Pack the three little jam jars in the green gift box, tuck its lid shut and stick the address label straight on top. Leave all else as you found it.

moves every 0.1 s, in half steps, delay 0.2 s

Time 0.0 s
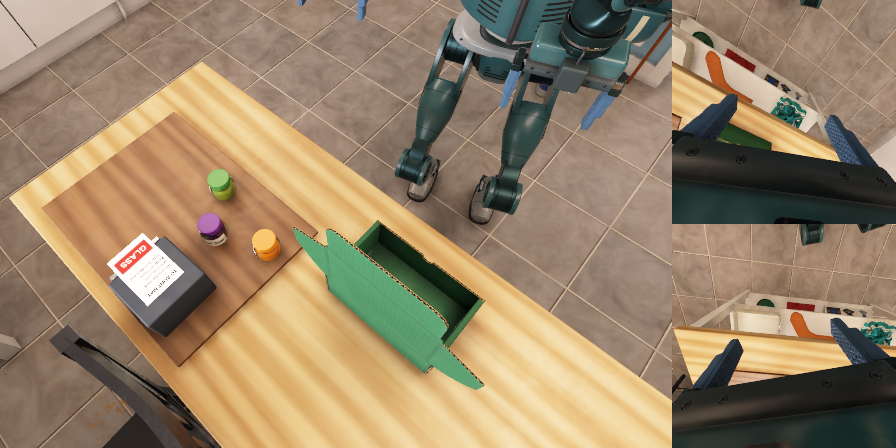C562 R491633430500600501593500462110e483593502 L573630361501600500593499463110e641589388

hold
B503502498
B509507491
B519513483
B528519475
B536525468
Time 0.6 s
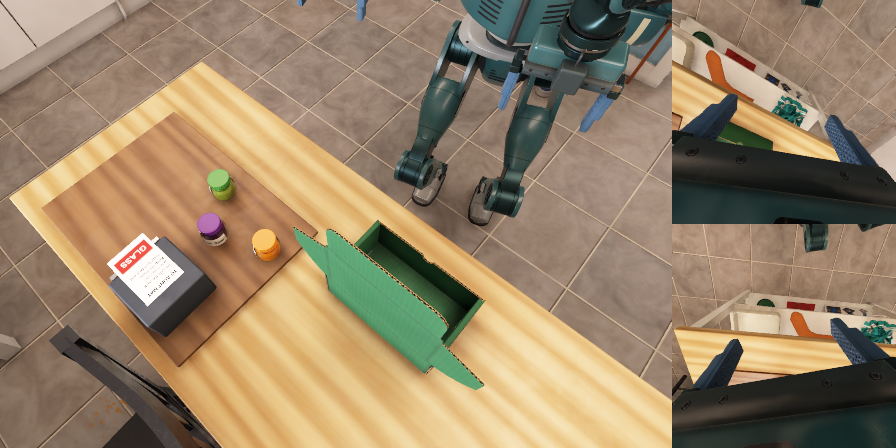C562 R491633427500600500591500459110e485593501 L570630356500600499591499459110e640589383

B543529463
B547531459
B549532457
B549532456
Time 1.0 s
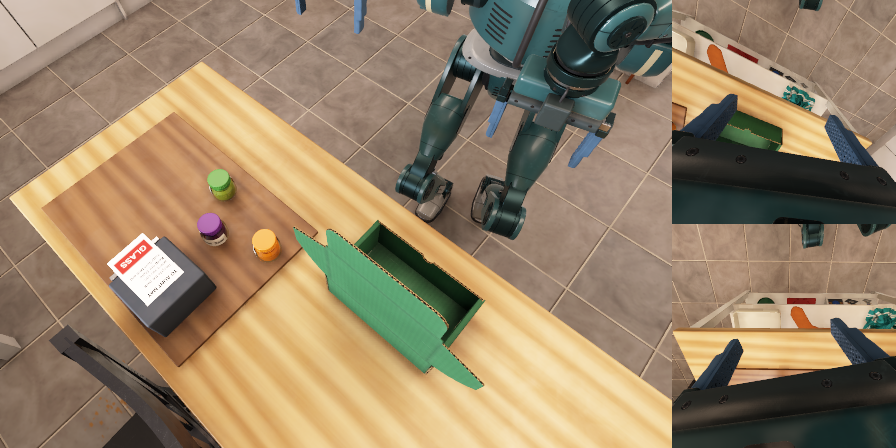C562 R490633419500600500587500450110e491593492 L562630340500600499587499451110e633589358

B547531458
B543529462
B537525467
B530520473
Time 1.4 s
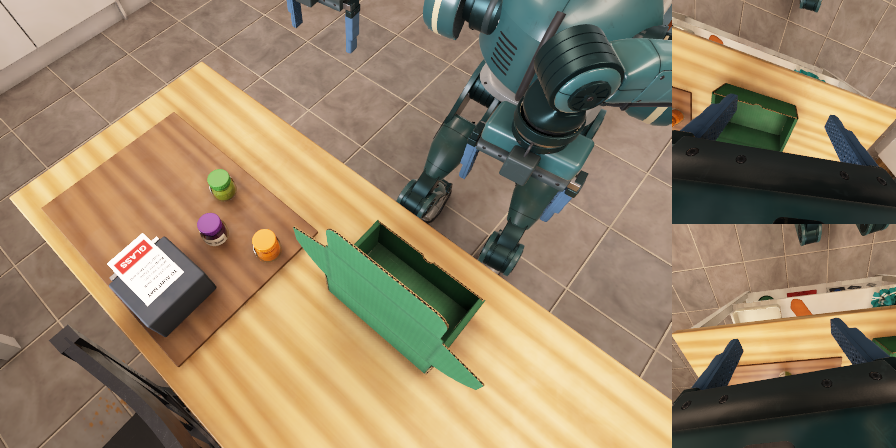C562 R487633409500600500580500440110e498593481 L549631321500600500580499440110e622589331

B521514481
B511508490
hold
hold
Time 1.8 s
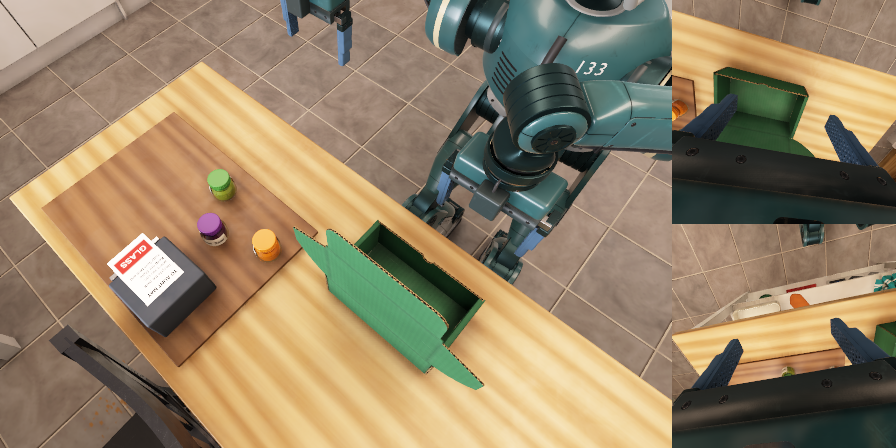C562 R485633404500600501576500435110e501593476 L542631313500600500576499435110e615589318

hold
hold
hold
R497506503496500501460 L500500494504492501460
R491514508489500503460 L502500486508484502460
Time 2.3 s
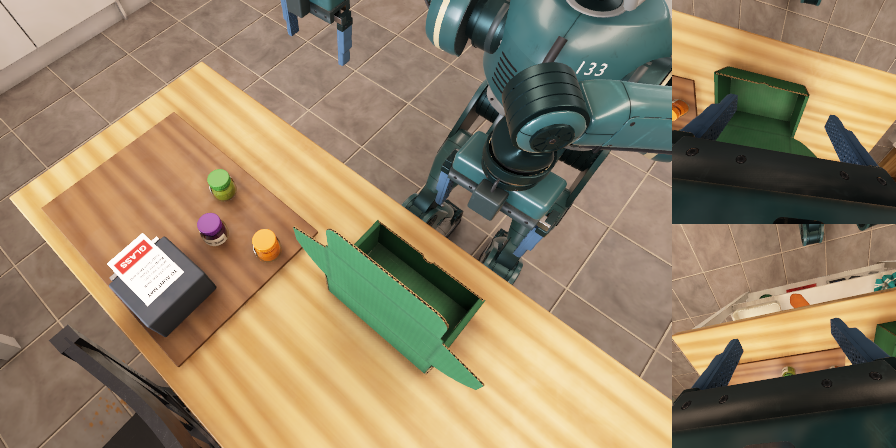C562 R485633404500600501576500435110e501593476 L542630313500600499576499435110e615589318

R486524512482502505460 L503500476512474502460
R482532517475502507464 L503500470514468502463
R480536517472500508500 L504500468514466502500
R476536515470500507500 L503500470514466502500
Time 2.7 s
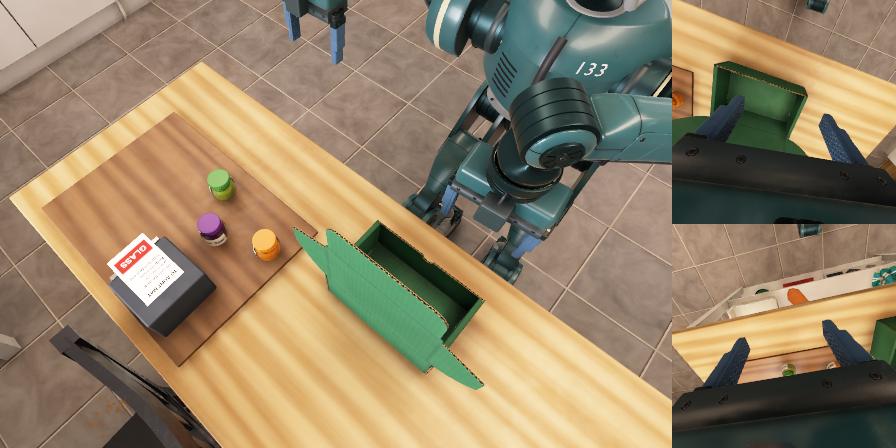C562 R483638407497599487576494435078e498603485 L542630309498600507586505450081e616591316

R475536513472502508500 L504498468516464503500
R474540510472502508500 L504498468516464503500
R473540504472500510500 L502500467516466503500
R470538497472500510500 L502500469516466503500e505508491
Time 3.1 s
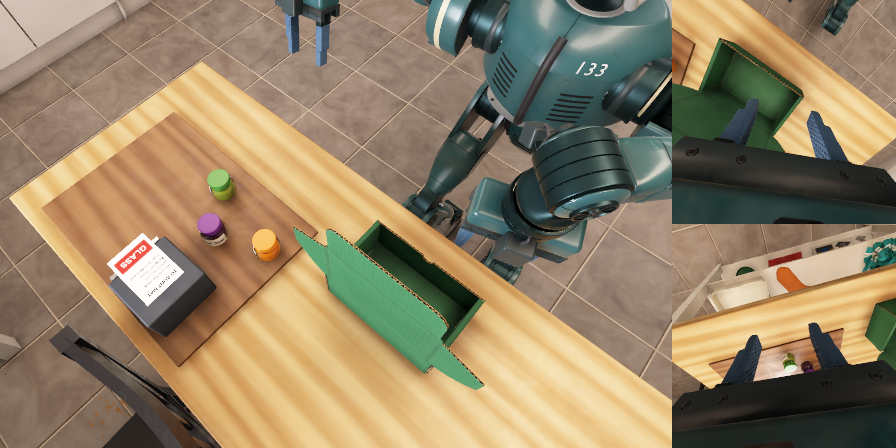C562 R478645409491595469576486436060e493631493 L543630303493598516595511472062e617594312

R463540486472502510500e494642465 L502500467514466502500
R456540473474502510500e511594485 L502498467514466502500
R449534454480504510500e509534499 L502498467516466503500
R446526439486504510500e497494497 L502498467513466504500
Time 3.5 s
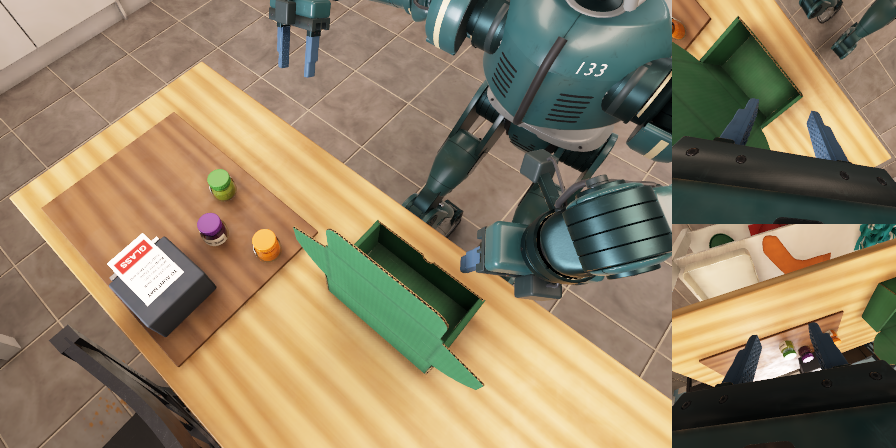C562 R471653407484584448577477440060e491661487 L544630296486596525599515499062e618596310

R459514445496502507500e487464496 L502500473510474503500
R475502459 L502500482508482502500
R481498469501502503500e488442498 L500500487506486500500
R482500471503504503500e485470482 L502500488506486502500
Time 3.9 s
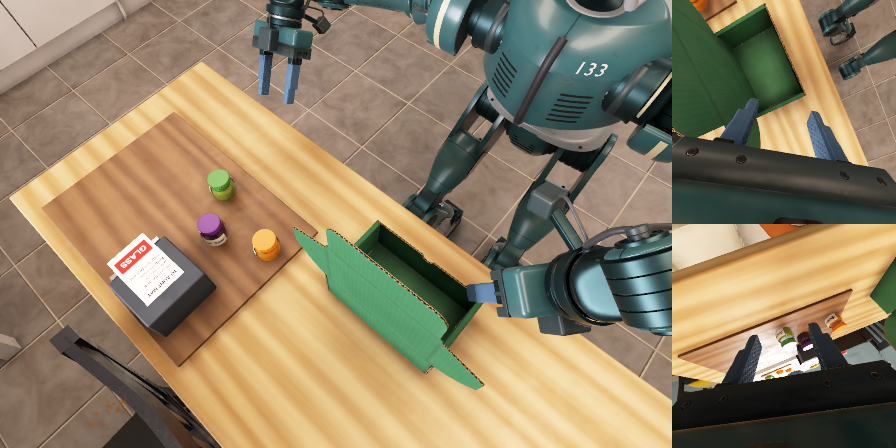C562 R462658396479579442577477441060e489655487 L544630290478593529596516522062e620598308

R481500469504502501500e476512457 L500502485506486502500
R475500452506502500500e463542413 L500502479510480501500
R469500433510502501500e458536388 L500502473512472502500
R467496420512502502500 L502506467514468502500
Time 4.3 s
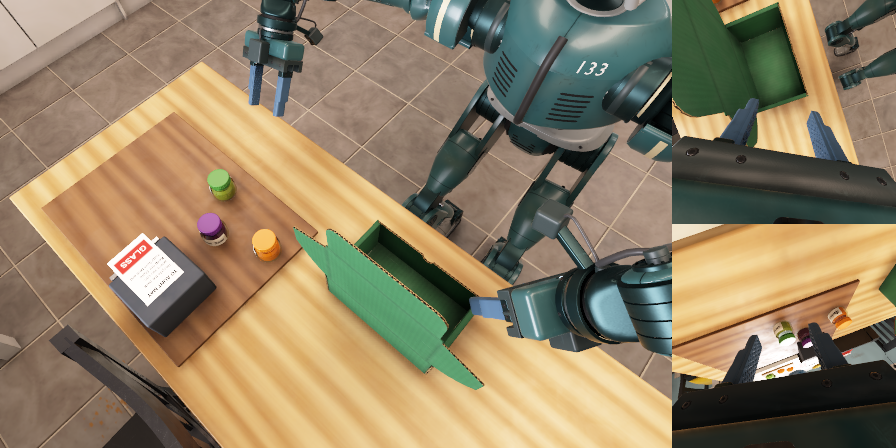C562 R457658387477581445577480439060e484656477 L544630286473591532592515536062e620600307

R466494416514502502500 L503508465516466503500
R464496415514502502500e480486391 L500510466516466503500
R464500417514504502500e487472401 L501512465513466504500
R462504421511504504500e493462418 L503518465513466504500
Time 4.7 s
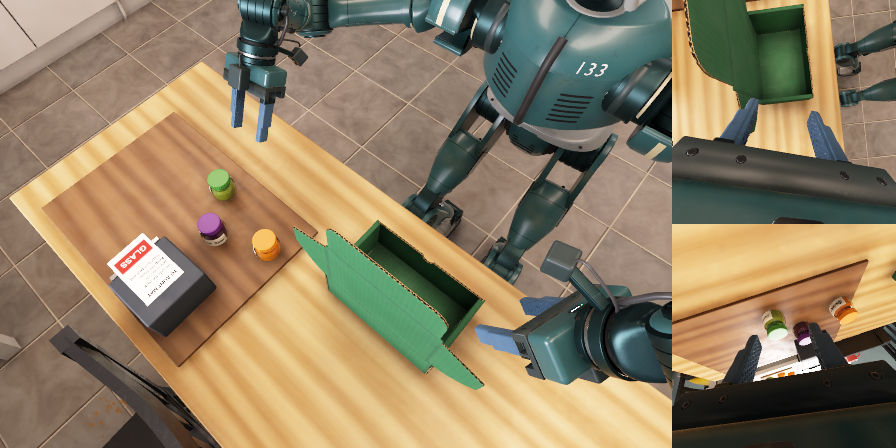C562 R450657371476585453576486437060e477657451 L544631280464587534582512556062e623602305

R462510421511502504500 L503522463516464503500
R462516427511502504500 L501526463516466503500
R464524430512504502500 L501530463516466503500
R470524442510504503500 L502530469512470502500
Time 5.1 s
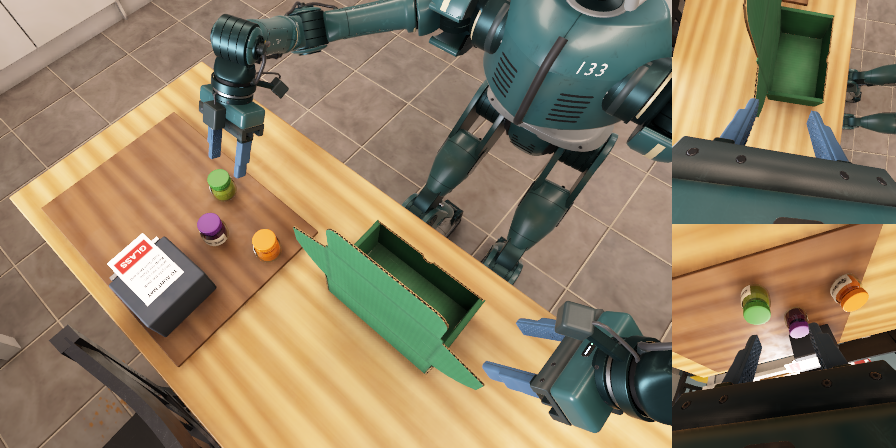C562 R443657353474589462576494435060e477650432 L545636272454583532564506577062e627606302

R476522457506502502500 L502524475510476503500
R485514476 L500514487506486502500
R492506491500500500500
L500502500
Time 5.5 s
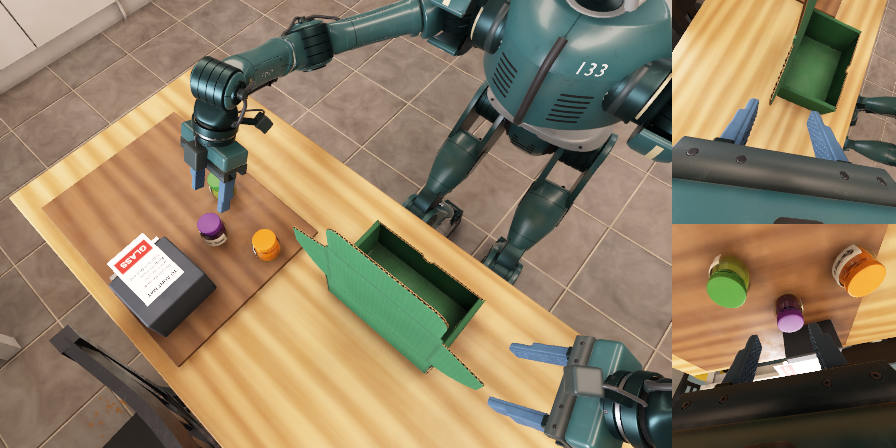C562 R437662342472591469574500433060e479646420 L545641266446579529547500588062e630609300

R499502502
hold
hold
R501516490
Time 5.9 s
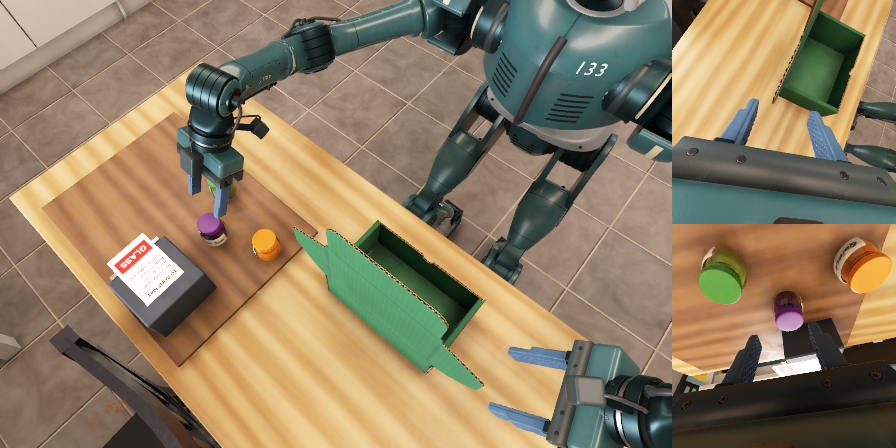C562 R437662341472591468575500433060e479646420 L545642265446579529547500588062e630609300

R502532480
R497542478
R491542482
R490542484
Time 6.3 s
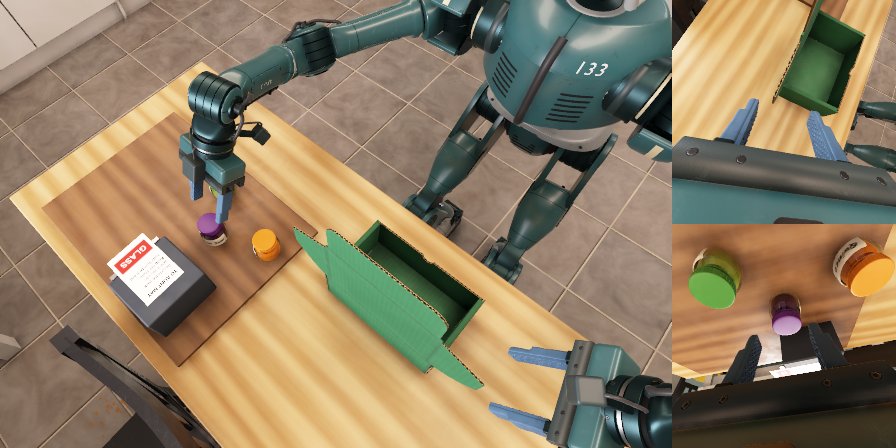C562 R437667338472591468575500433060e480648419 L545642265446579529547500588062e630609300

R490536486
R494520494
R498506499
hold
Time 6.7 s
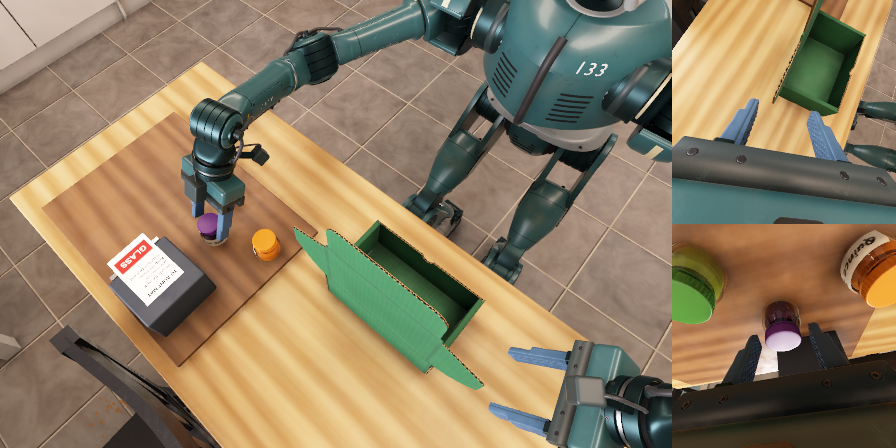C562 R434675335472591468575500433060e481650417 L545642265446579529547500588062e630609300

hold
R500500500500500500460
R500500500500500500460
R500500500500500500460
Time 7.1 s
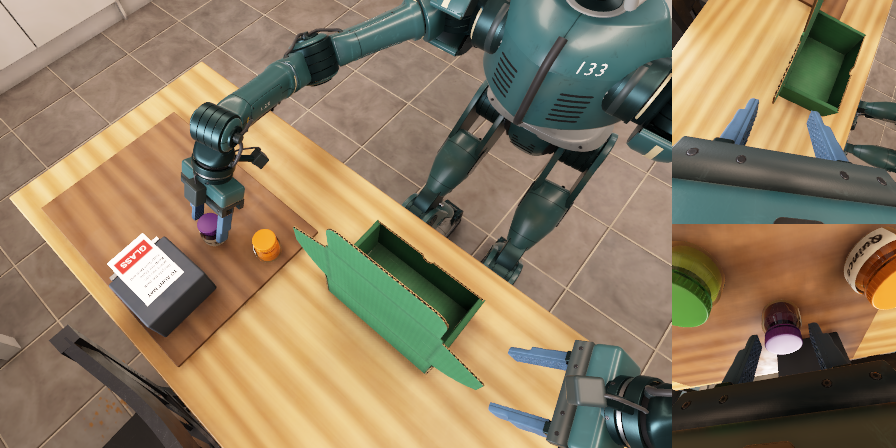C562 R434675335472591468575500433057e481651417 L545642265446579529547500588062e630609300

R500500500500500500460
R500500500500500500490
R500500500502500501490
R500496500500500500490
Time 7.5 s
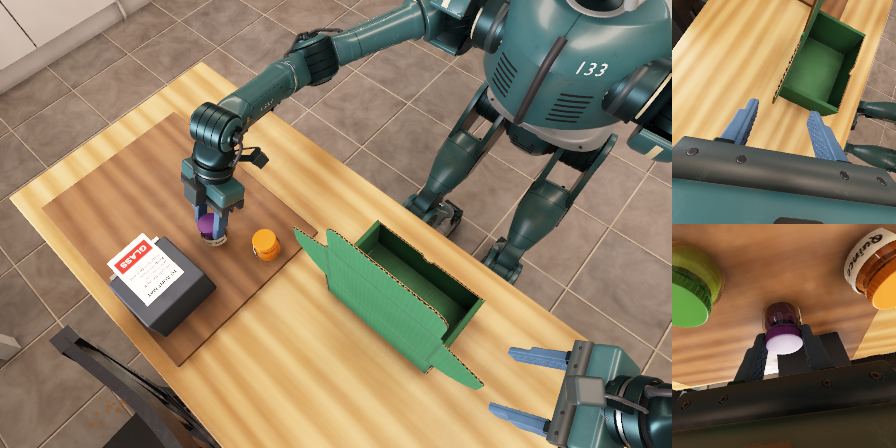C562 R434675335472591468575500433041e481651417 L545642265446579529547500588062e630609300

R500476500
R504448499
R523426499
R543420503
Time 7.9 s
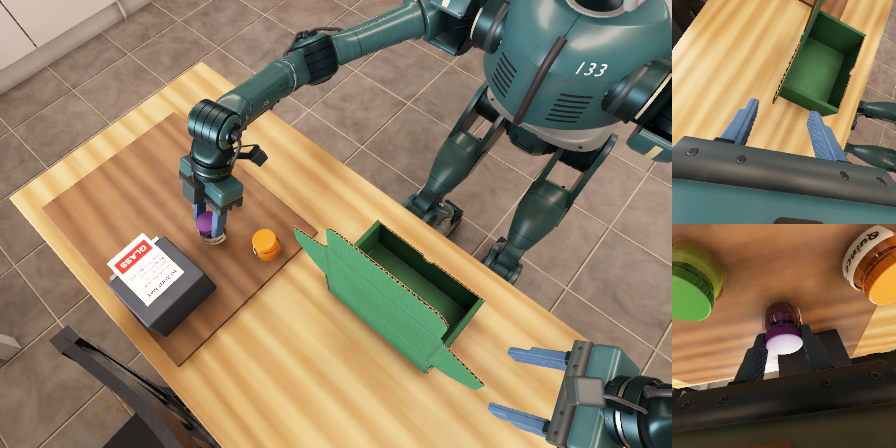C562 R435670335472591468575500433042e481648416 L545642265446579529547500588062e630609300

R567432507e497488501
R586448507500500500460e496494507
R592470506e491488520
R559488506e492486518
